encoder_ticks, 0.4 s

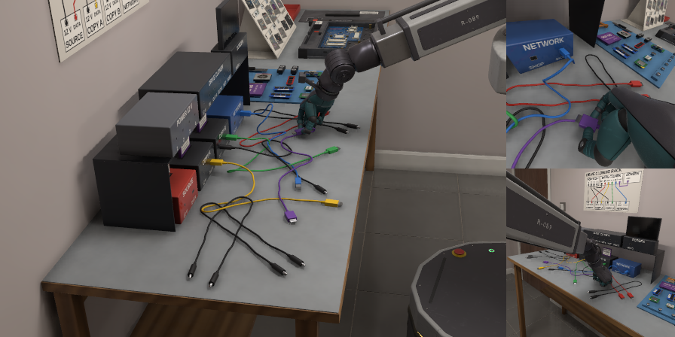R joints -25 69 54 -23 -49 100, 603 223 1, 13 43 -90, 58 -76 -28, 0, tips 18 31 105, 19 61 104, 7 33 77, -8 29 71, -16 30 60. Torso joints 697. Base. Camera 2 1821 777, 38 -80 -46, -91 -41 -4
1758,2835,54,1781,1485,3187,0,18,31,105,19,61,104,7,33,77,-8,29,71,-16,30,60,697,0,0,2048

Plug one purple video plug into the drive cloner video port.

1759,2838,54,1782,1482,3185,0,20,51,93,23,43,92,7,32,71,-8,28,64,-16,30,59,697,0,0,2048
